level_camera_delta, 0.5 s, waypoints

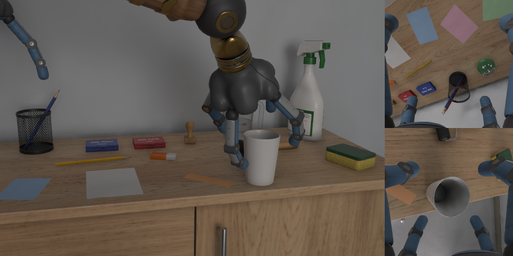R 131 222 813, 32 82 49, 84 0 -54, 130, tips 0 -75 179, 75 0 179, 0 75 179, -75 0 179. L -407 118 829, 3 100 -1, -87 2 -49, 195, tips 0 110 179, 110 0 179, 0 -110 179, -110 0 179. Camera 329, 0 26 97, 100 -1 0

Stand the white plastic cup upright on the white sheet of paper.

R503509506501499500501t500501500i500500500m500500500r500500500 L500500500500500500500
